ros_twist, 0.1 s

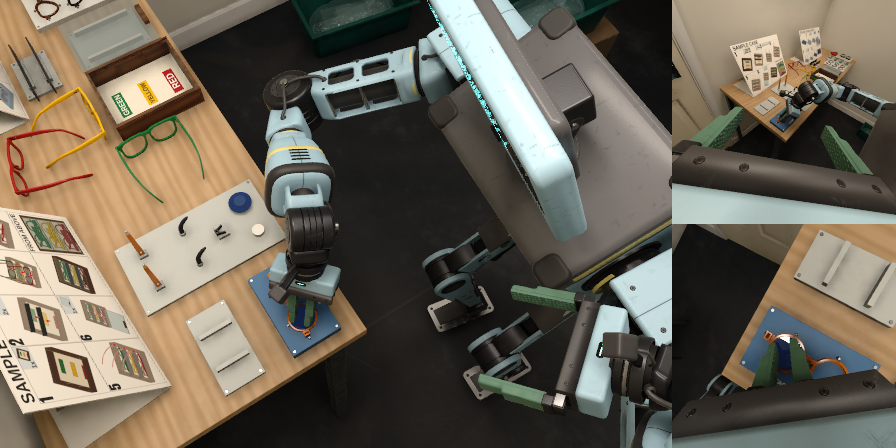R 519 -33 38, 27 31 -91, 75 -66 0, 17. L 337 213 398, 59 -68 -42, -77 -63 -6, 110. Base. Camera 592 323 1122, -17 -41 -90, -90 43 -2

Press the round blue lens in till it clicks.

right_twist: {linear: {x: 0.003, y: 0.004, z: -0.015}, angular: {x: 0.00, y: 0.00, z: 0.00}}
right_gripper: {position: 0.017}
left_twist: {linear: {x: 0.000, y: 0.000, z: 0.000}, angular: {x: 0.00, y: 0.00, z: 0.00}}
left_gripper: {position: 0.110}
cmd_vel: {linear: {x: 0.000, y: 0.000}, angular: {z: 0.00}}
